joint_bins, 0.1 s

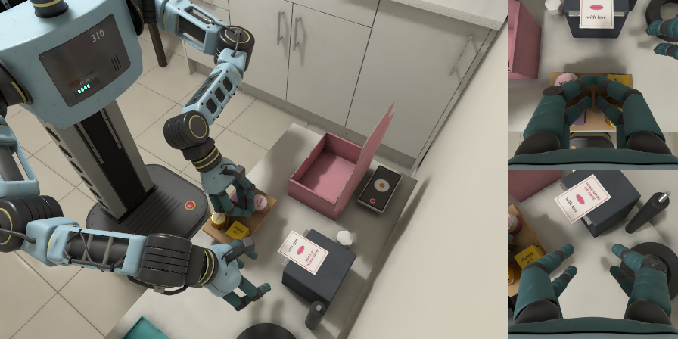R joints 64 25 -42 61 70 -76 55, 674 -152 101, 34 46 -82, 82 -57 1, 52, tips 19 -34 131, 19 34 131, -19 34 131, -19 -34 131. L joints 76 9 -82 87 -138 86 -15, 569 -36 90, 57 0 -82, -1 -100 0, 0, tips 19 7 130, 19 -6 130, -19 -8 131, -19 8 131. Torso joints 587. Base. Camera 824 -335 755, -36 49 -80, 82 57 -2

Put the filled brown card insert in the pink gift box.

128 128 128 128 128 128 128 119 128 128 128 128 128 128 128 128 128 128 128 128 134 135 133 130 135 131 121 0 128 128 128 128 128 128 128 128 128 128 128 128 128 128 128 128
